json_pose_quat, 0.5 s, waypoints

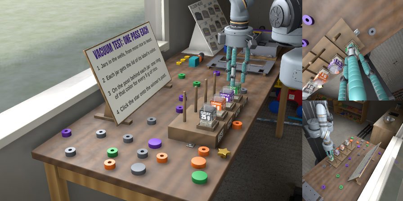R 399 -23 98, 1 0 -100, 29 -96 0, 45. Base. Camera -234 1090 590, 63 -65 -42, -73 -68 -4
{"arm": {"position": [0.399, -0.023, 0.098], "rotation": [0.001, -0.989, -0.145, -0.004], "gripper": 0.045}, "base": [0.000, 0.000, 0.000]}

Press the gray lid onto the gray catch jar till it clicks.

{"arm": {"position": [0.396, 0.020, 0.150], "rotation": [0.001, -0.992, -0.124, -0.001], "gripper": 0.053}}
